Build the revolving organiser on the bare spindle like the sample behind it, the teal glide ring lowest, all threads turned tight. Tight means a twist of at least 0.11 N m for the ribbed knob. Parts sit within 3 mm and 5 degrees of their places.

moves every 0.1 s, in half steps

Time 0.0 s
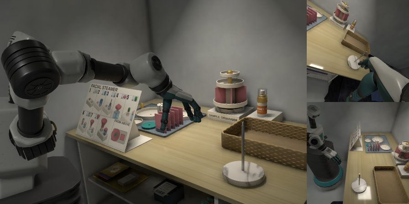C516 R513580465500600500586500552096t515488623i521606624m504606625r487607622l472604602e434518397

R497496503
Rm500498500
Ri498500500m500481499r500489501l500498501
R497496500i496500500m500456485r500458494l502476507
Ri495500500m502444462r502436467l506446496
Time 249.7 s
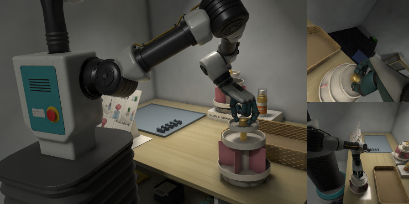C516 R570591486500600501583500444030t515524624i524569626m506570626r490540566l479539559e542498436

Rl500500501
R497498503
Rt500504500i500494500m500494500
R499498499500504500500
R499496499500510500500t500504500i500493500m500494500
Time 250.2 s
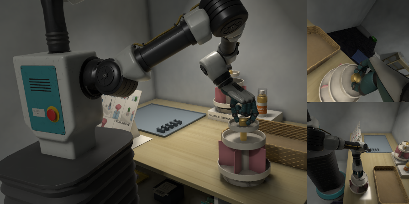C516 R571591487500600500582500443025t515526625i524565626m506566626r490540566l478539560e542498436

R497496500500516500500t500501500i499498499m500498499
R496496501500540500500t500507498i499497498m500498498r500500499l501500498
R496498498500578500500t501509498i499497498m500497498r500500497
R497496500500610500500t500506499i499497499m500498499l501500497
R497496500500620500500r500500497
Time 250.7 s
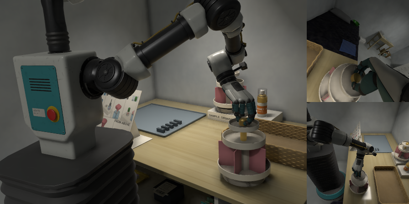C516 R570591487500600500538500408024t515527624i524566625m506566625r490540563l479539557e541494450

R497496500500624500500i499496499m500497499r500500497l500500498
R496496498500624500500t501506499i499495499r500500497l500500498
R496496498500624500500r500500497l500500498
R496496498501624501500m500496499l500501498
R496496498501622501500r500501498l500501498
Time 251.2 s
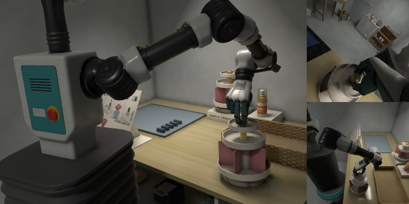C516 R571591487500600500439500421024t515527624i524565626m506566625r490540559l479540554e545503455

R496496498501624499500t502507498l500501498
R494496500500624500500
R496494501500624500500r499501499l500501499
R497494500500598500500
R494496500500554500500
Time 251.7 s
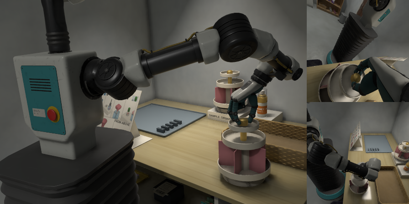C516 R571591487500600500400500502024t516527624i524565626m506565626r490541558l478541552e549514437

hold
R496494501
hold
Rt500506499i500497499m500498499
R497496500500494500500t500502500i500499500m500499500
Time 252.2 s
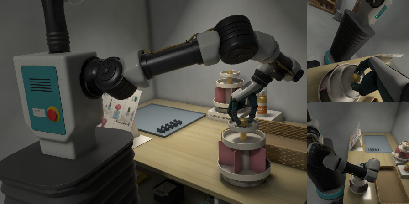C516 R570591487500600500400500505024t516526624i524565625m506565626r490541558l478541552e549516434

R497496500500482500500t500499500i500501500m500501500
R497496500501450499500t500497500i500503500m500503500
R497496500501416499500
R497496500500396500500
R496496501497392500500t500501500i500502500m500502500r500500502l500499502
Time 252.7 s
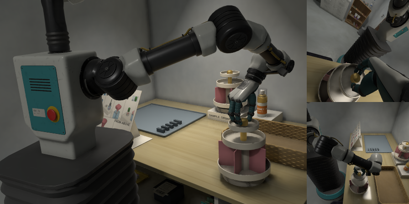C516 R570591487500600500413500450030t516523624i524568626m506568626r490541558l478541552e548509446

R497496500499392499500r500499504l501498503
R497496497500392500500t499501500r500499504l500499502
R497496497500392500500r500500504l500500502
R496496498500394500500r500501503l500500502
R497496500500392500500r500500502
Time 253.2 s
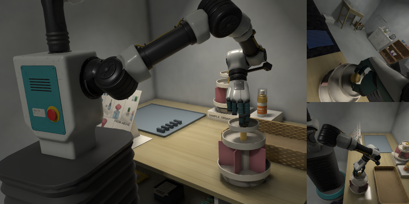C516 R570591487500600501486501401031t515524624i524569626m506569626r490541563l478540556e543500455

R497496500500392500500r500500502l500500502
R497496500499394499500
R497496500499394499500r500500502l500500502
R497496500500392500500l501500501
R497496500500400500500r500499501
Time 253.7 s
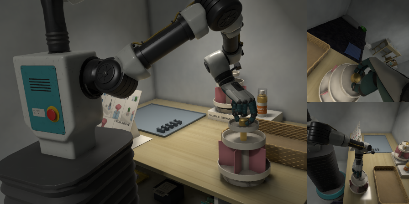C516 R570591487499600500569501428031t515524624i524569626m506569626r490541566l478540559e541494446

R497496500500432500500l501499501
hold
hold
hold
hold
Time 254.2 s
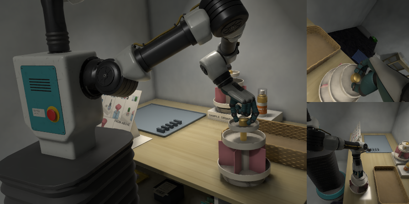C516 R570591487500600500583500444031t515524624i524569626m506569626r490540566l479539560e542498436

hold
R499498499
hold
hold
R499498501
hold
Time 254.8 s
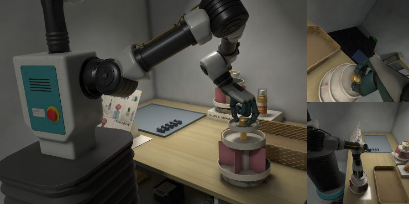C516 R570591487500600500583500444031t515524624i524569626m506569626r490540566l479539560e542498436

hold
R497496500500502500500t500505500i500494500m500494500
R497496500500506500500
R497496500500512500500t500505500i499494500m500494500
R497496500499524499500t500503499i499499499m500499499
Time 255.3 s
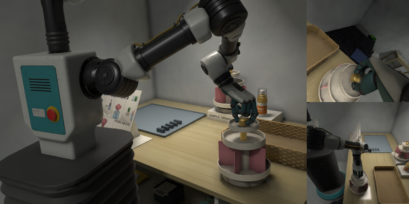C516 R571591487499600500580500441025t515526625i524565626m506565626r490540566l479539560e542497438

R497498500499558499500t501507498i499497499m500497498r500501498l500500498
R497498500500596500500t501508498r500500497
R499496501501618499500t501509498i500496499m500497499l501500497
R499496501501624499500r500500497
R500496500500624500500t502507499r500500497l501501498
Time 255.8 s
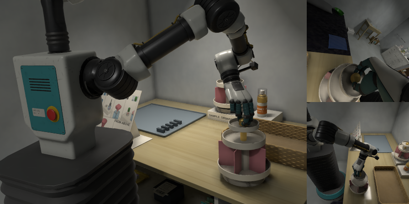C516 R570591487500600500508500400023t513527624i524565625m506565625r490540563l479539556e542496454

R499496499500624500500i499496499m500496499r500500497l500500498
R499496499500624500500t503507499r500500497l500500498
R499496499501624499500l500500498
R499496499503624500500
R499496499503624500500i499495499r500501498l500501499
